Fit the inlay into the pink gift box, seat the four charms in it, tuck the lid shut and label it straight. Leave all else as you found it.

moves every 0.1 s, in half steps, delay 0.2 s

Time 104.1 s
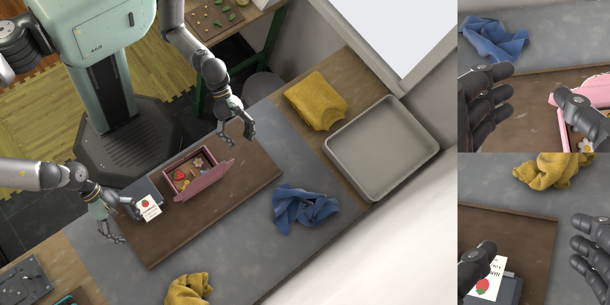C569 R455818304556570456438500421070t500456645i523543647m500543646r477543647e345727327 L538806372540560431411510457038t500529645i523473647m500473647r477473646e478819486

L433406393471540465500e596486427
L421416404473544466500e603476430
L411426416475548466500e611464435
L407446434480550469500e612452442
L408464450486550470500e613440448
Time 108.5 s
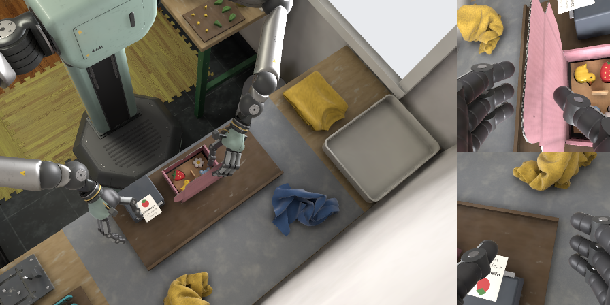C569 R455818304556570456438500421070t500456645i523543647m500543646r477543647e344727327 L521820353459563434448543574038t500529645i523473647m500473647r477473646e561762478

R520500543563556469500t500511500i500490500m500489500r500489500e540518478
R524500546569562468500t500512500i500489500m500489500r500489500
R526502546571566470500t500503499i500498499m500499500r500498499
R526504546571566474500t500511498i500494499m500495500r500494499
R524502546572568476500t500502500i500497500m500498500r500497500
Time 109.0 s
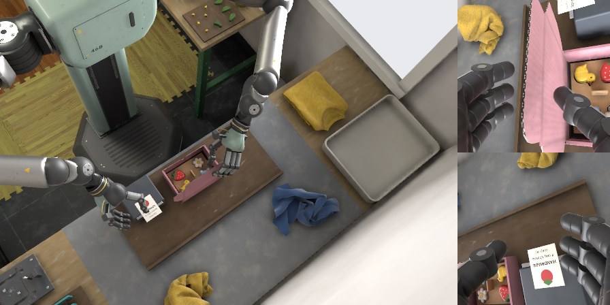C569 R460818314557575467419548467048t500466645i523532647m500531646r477532647e346733326 L521820353459563434448543574038t500529645i523473647m500473647r477473646e561762478

R522504546572570478500t500503500i500498500m500498500r500498500
R523506548574572480500t500510498i500494499m500494499r500494499e554504478
R522508546573570484500t500500501i500499500m500499500r500499500
R522508546572570488500t500505500i500497500m500497500r500496500
R520512545572570492500t500496502i500501501m500501501r500501501
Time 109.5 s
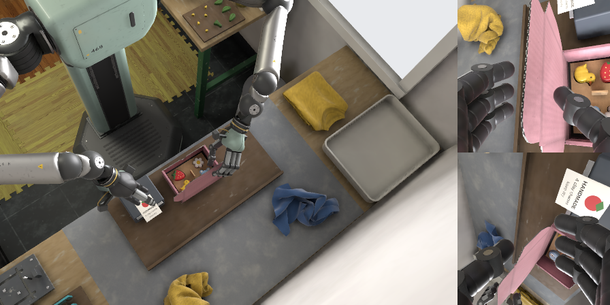C569 R467819325558580481435559548039t500472644i523528646m500528646r477528647e354734323 L521820353459563434448543574038t500529645i523473647m500473647r477473646e561762478

R520514545572572494500t500496501
R518518545573574497500
R518520545571572500500t500498500i500501500r500501500e544522488
R518524543570570502500e546522491
R518528543572572506500
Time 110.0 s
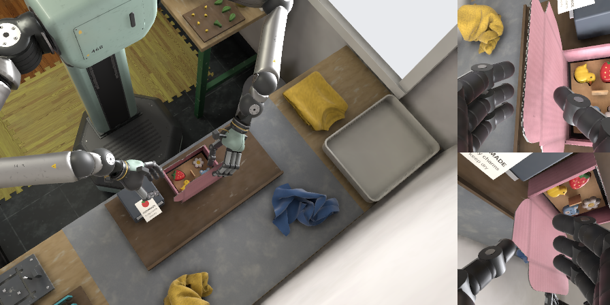C569 R473822339557582499500500600037t500472645i523526647m500527647r477526647e360739321 L521820353459563434448543574038t500529645i523473647m500473647r477473646e561762478

R516532543571572510500
R514538542571572512500
R514542540571572514500
R514546540572570517500
R514552540572570521500e542548504
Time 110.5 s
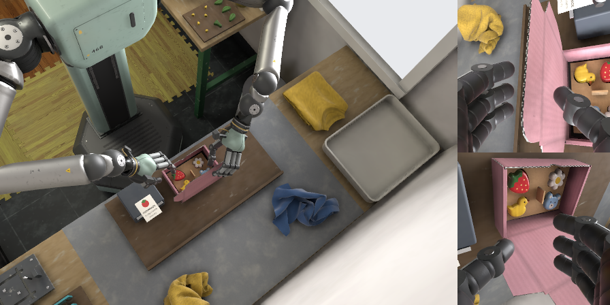C569 R479830350556581516562446558038t500472645i523527647m500527647r477527647e367747320 L521820353459563434448543574038t500529645i523473647m500473647r477473646e561762478

R515558539569570524500
R515560537569568528500
R513562536567564528500
R510558528549548521500
R505552519532530515500
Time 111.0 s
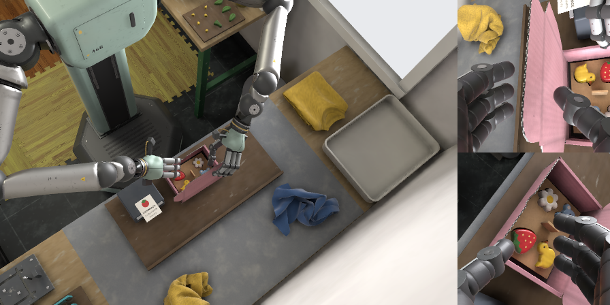C569 R483844361555577532583454469038t500472645i523527647m500527647r477527647e373761322 L521820353459563434448543574038t500529645i523473647m500473647r477473646e561762478

R501530510515516506500
hold
R498502502500500500500
R498502502
hold
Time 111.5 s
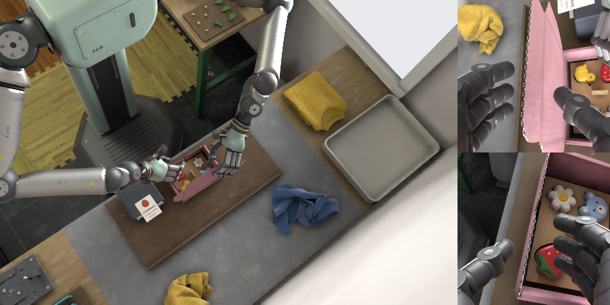C569 R485854365555574539575477438038t500472645i523527647m500527647r477527647e375770326 L521820353459563434448543574038t500529645i523473647m500473647r477473646e561762478

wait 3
R498502500
hold
hold
L498500502
hold
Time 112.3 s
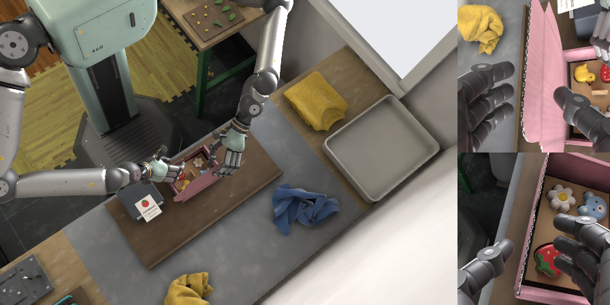C569 R485854365555574539575477438038t500472645i523527647m500527647r477527647e375770326 L521820353459563434448543574038t500529645i523473647m500473647r477473646e561762478

R497506504
R497512504
R498514502
R498512502
R498510502
R498508502
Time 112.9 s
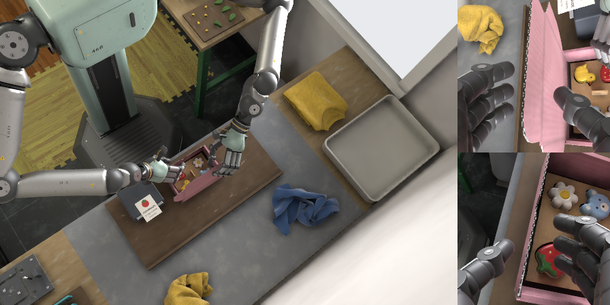C569 R485856365555574539575477438038t500472645i523527647m500527647r477527647e375771326 L521820353459563434448543574038t500529645i523473647m500473647r477473646e561762478

R498506502
R497508504
R497508504
R497508504
R498510502
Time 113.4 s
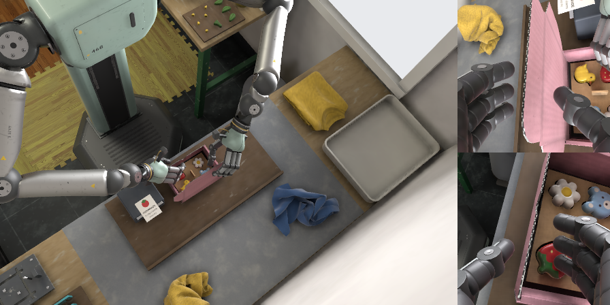C569 R485858365555574539575477438038t500472645i523527647m500527647r477527647e376772326 L521820353459563434448543574038t500529645i523473647m500473647r477473646e561762478

hold
hold
L502516500493500495500
R495510503 L504528501483500489500e493518491
L501526504469498479500e491522509
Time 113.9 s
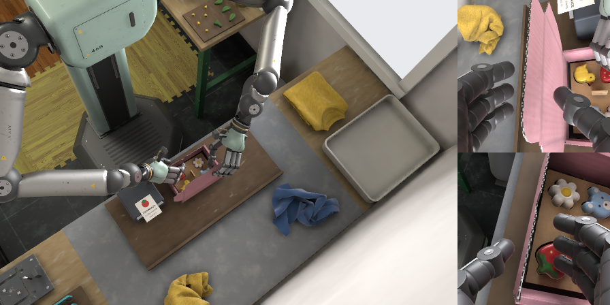C569 R485858365555574539575476438038t500472645i523527647m500527647r477527646e376772327 L521820353459563434448544573038t500529645i523473647m500473647r477473646e561762478

L499514504458498472500e485532520
Rr500501501 L497512508454500467500e481540519
L495510509452500467500e480542515
L490508515452500467500e478542511
L485506518454500469500
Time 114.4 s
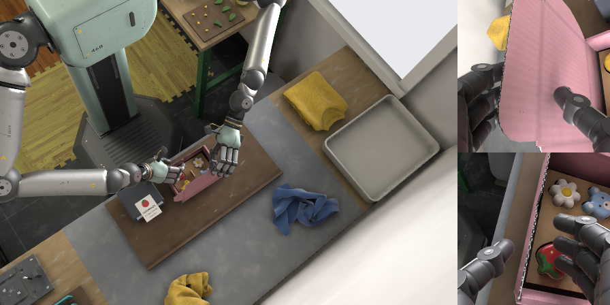C569 R485858365555574538575476438038t500472645i523527647m500527647r477527646e376772327 L522825353472545415463576553038t500529645i523473647m500473647r477473646e558767487

L483508522454498469500
L483510522454498469500
Rr500500501 L485512520452500467500
L487516516450500466500i500502499
L490522513450500466500
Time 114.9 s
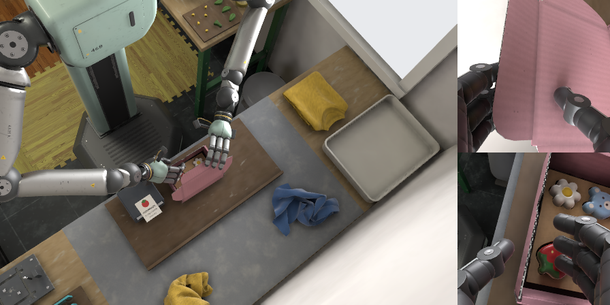C569 R485858365555574538575476438038t500472645i523527647m500527647r477528646e376772327 L518826358481514403489598516038t500529645i523471647m500473647r477473646e551777495

Rr500499501 L491528509456500469500
L495528505467500477500i500505499
L496526501480500485500e472540454
Rr500499501 L498520500489500492500t500503500i500506498e484526459
Lt500504501i500507498
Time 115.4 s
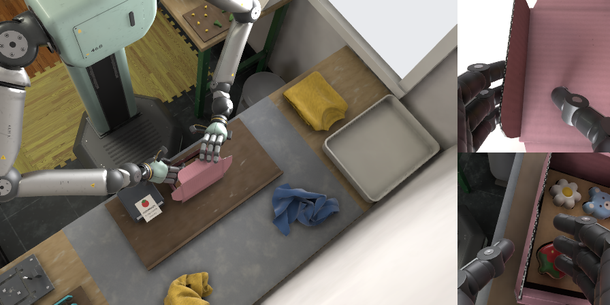C569 R485858365555574538575476438038t500472645i523527647m500527647r477528647e376772327 L517830361481482403514597479035t500526644i523470647m500473647r477473646e541791491

L496498501
L496488501t500504501
L495476503t500503501i500505499
L495468507i500505499
L501468518t500501500
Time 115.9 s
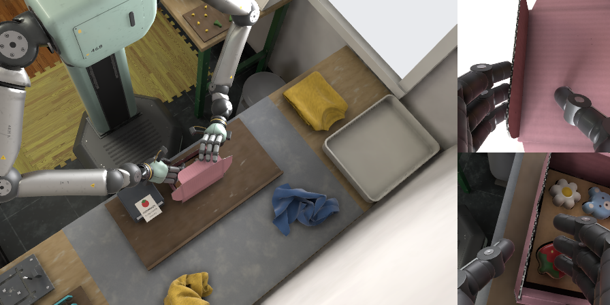C569 R485858365555574538575476438038t500472645i523527647m500527647r477527647e376772327 L516830361481480404516596477039t500530645i523474646m500473647r477473646e540793489

L510470528i500502500
L525478536t500499499i500499500
Rr500499500 L533490539t500498499i500497501
L522498528t500498500i500496501
L506500511
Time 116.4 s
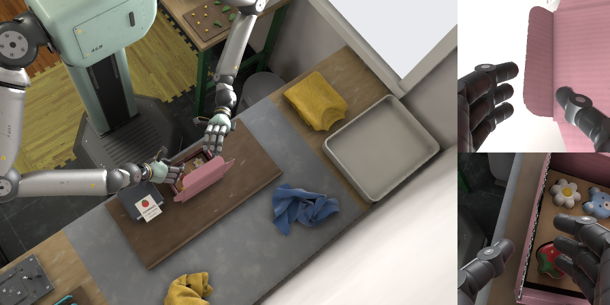C569 R485858365555574538575476438038t500472645i523527647m500527647r477527647e376772327 L520822367481480404517596477040t500530645i523476646m500473647r477473646e544786496

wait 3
Rr500498501
hold
L496502499500500498500
hold
hold
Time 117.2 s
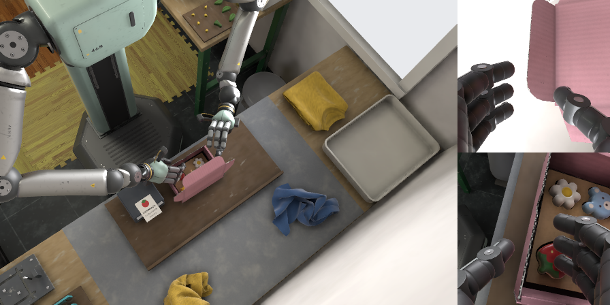C569 R485858365555574538575476438038t500472645i523527647m500527647r477527647e376772327 L522822370480480404516596476038t500529645i523473647m500473647r477473646e545784498

hold
Rr500499500 L510494514510500512500
L528488526525500526500
L547484537537498538500
L563484542546494545500
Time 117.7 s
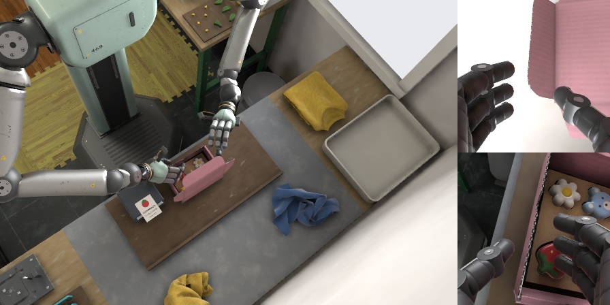C569 R485858365555574538575476438038t500472645i523527647m500527647r477527647e376772327 L524821371482484403511598482038t500529645i523473647m500473647r477473646e546782500

L579490540549486552500
L588498535549480554500
L585508514547474553500
Rr500498500 L568518488545470551500
L532526450541464549500e519526442
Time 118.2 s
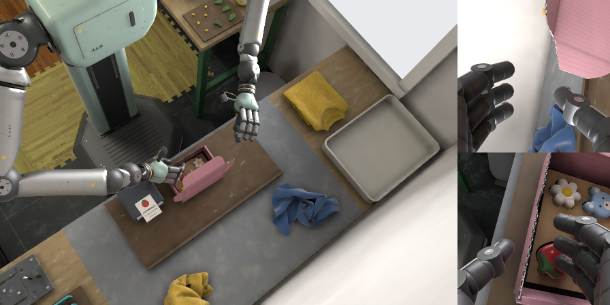C569 R485858365555574538575476438038t500472645i523527647m500527647r477527647e376772327 L545819381493521402464591522038t500529645i523473647m500473647r477473646e552758514

L495532424534464541500e519558412
L480538432524472530500
L484540459514482516500
L490526484
hold
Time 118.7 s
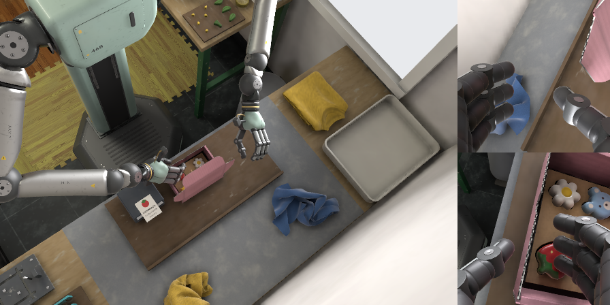C569 R486858365555574538575476438038t500472645i523527647m500527647r477527646e376772327 L550828367506549413427561529038t500529645i523473647m500473647r477473646e556761504

L497504504500500500500
Rr500498501
L496502497
Rr500498501 L492506487506502503500
L487510478509502505500
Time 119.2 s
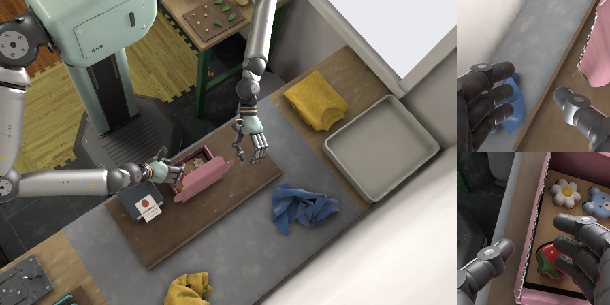C569 R486858365555574538575476438038t500472645i523527647m500527647r477527646e376772327 L550831366507550414425560529038t500529645i523473647m500473647r477473646e556764501

L481508481506502503500
L477504493502502500500
L475502506
L476502515
L473502516
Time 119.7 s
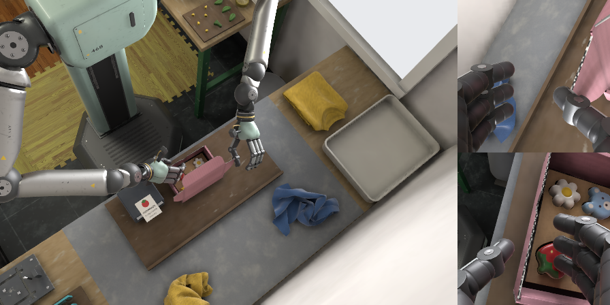C569 R486858365555574538575476438038t500472645i523527647m500527647r477527647e376772327 L546832362504554416424557532038t500528645i523473647m500473647r477473646e556767497

L470502514t500501500
R495510505 L464502509
L461502504t500502500
L464500499t500502500
L466500495t500502500
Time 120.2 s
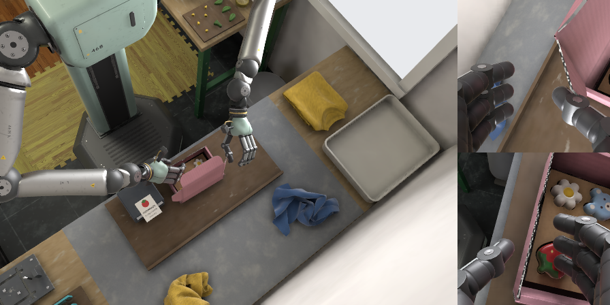C569 R485858365555574538575476438038t500472645i523527647m500527647r477527647e375772327 L539832365504554416424557533037t500527645i523473647m500473647r477473646e555767499

L471502492t500502500
Rr500498500 L479502493
L494502499
L509502507
L523502511t500502500
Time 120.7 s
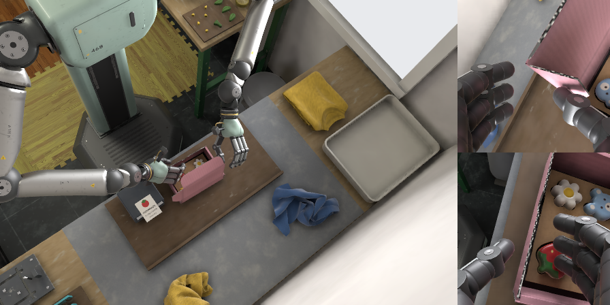C569 R485858365555574538575476438038t500472645i523527647m500527647r477527647e376772327 L533832363504554416424557533038t500528645i523473647m500473647r477473646e554770497

L533504511
Rr500498500 L538502504e509494477
L537502497t500500501
R495508503 L523500497500500500500t500499500
L506502501
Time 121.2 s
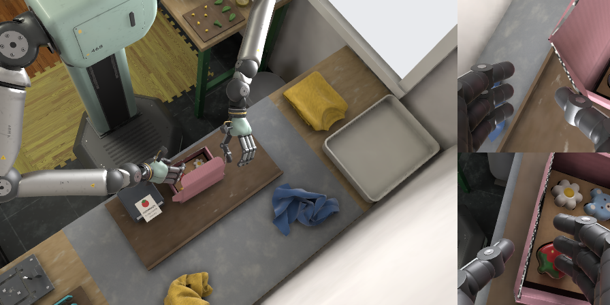C569 R485858365555574538575476438038t500472645i523527647m500527647r477528647e376772327 L541832364504554416424557532039t500530645i523473647m500473647r477473646e555767499

R495510503r500498500
hold
hold
R492486501500502502500 L493504523508508499500
R484458496498506502500 L487506549518520501500
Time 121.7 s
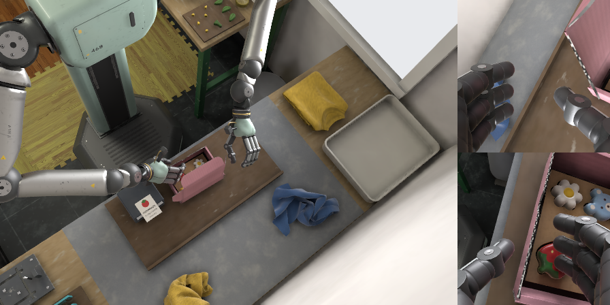C569 R485858365555574538575476438038t500472645i523527647m500527647r477527646e376772327 L543832364504554416424556533039t500529645i523473647m500473647r477473646e556766498

R466434481492518499500 L475508571524532501500
R444426466486530496500r500501500 L462514583528540504500
R439426445483536493500e423456503 L436520576527544506500
R446436429481540491500e432456506 L418528553525544508500
R463450410482542487500 L406540521523542509500
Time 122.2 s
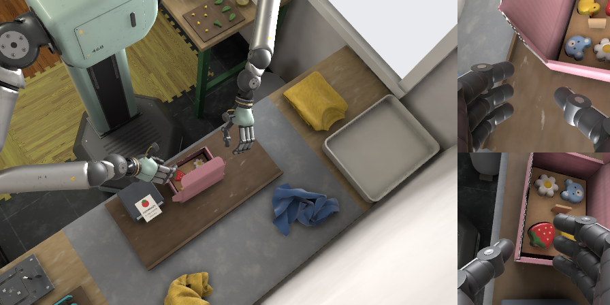C569 R479845360560576526566472430038t500472645i523527647m500527647r477526647e363766326 L537834377486567427433548557039t500529645i523473647m500473647r477473646e557757504

R477468398484540484500 L406548496521542511500
R490478389485538480500 L408554476516542514500
R502484391487538480500 L418556468512538514500
R529484409487534478500 L441554475508528511500e490546389
R553488429487530478500 L466550487505516507500
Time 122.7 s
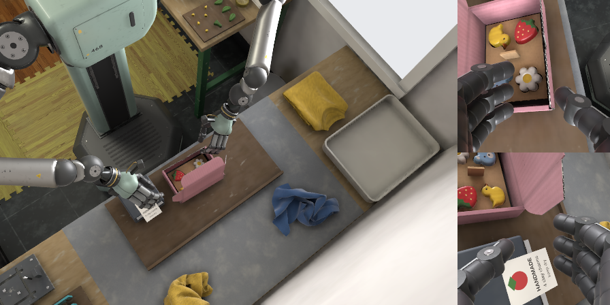C569 R471832330573567486528452417038t500472645i523527647m500527647r477527647e344757331 L511846381452575455461527588039t500529645i523473647m500473647r477473646e558765489

R556504464490520482500e569546484 L486532498502506502500
R544518490494512489500 L495512503500502500500
R524516503
hold
R499502504
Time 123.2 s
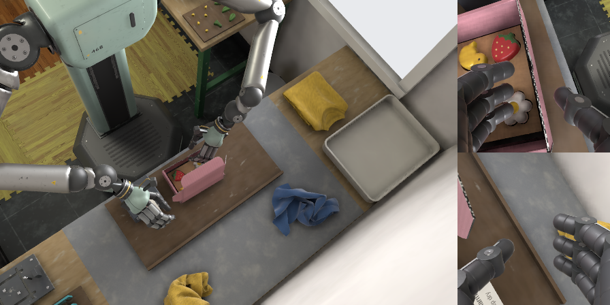C569 R483831316577554466503444417038t500472645i523527647m500527647r477527647e351765330 L504854378444574463470523593039t500529645i523473647m500473647r477473646e557772476

hold
hold
hold
R499502504 L502502502
R501502506
hold
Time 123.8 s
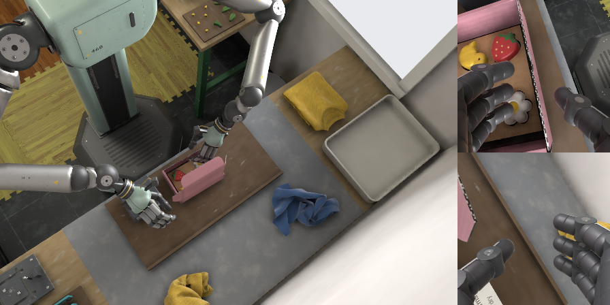C569 R483832317577554466503443418038t500472645i523527647m500527647r477527647e352766330 L504854378444574463470523592039t500529645i523473647m500473647r477473646e557772476

L499502504
hold
hold
L497506504
L497512504
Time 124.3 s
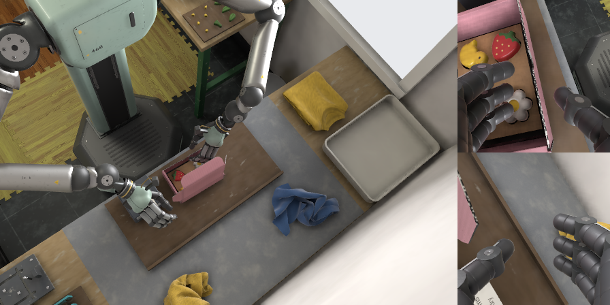C569 R484832317577554466503443418038t500472645i523527647m500527647r477527647e353766330 L505854378444574463470523592039t500529645i523473647m500473647r477473646e557772477

L498518502
L498518502
L497516504
L499512504
L500510502
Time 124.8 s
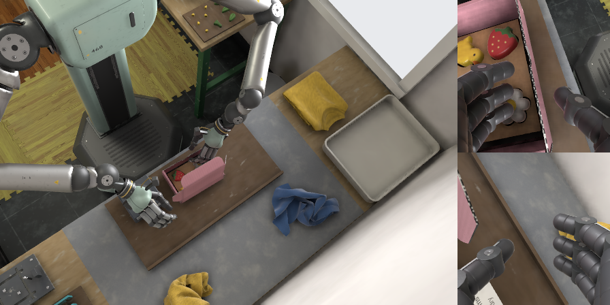C569 R484832317577554466503443418038t500472645i523527647m500527647r477527647e353766330 L504858378444574463470523593039t500529645i523473647m500473647r477473646e556773476

L499512504r500500501
hold
L499510504
hold
hold
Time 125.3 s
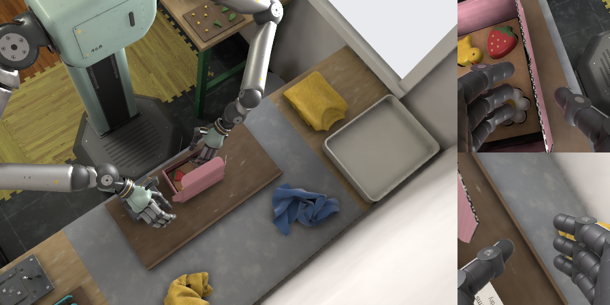C569 R483832317577554466503443418038t500472645i523527647m500527647r477527647e353766330 L504858378444574462470524592039t500529645i523473647m500473647r477474646e556774476

R510498512500502500500 Lr500499502
R519494521500504500500 Lr500498502
R515496524
R504500525
R496502526
R494502529 L497508504
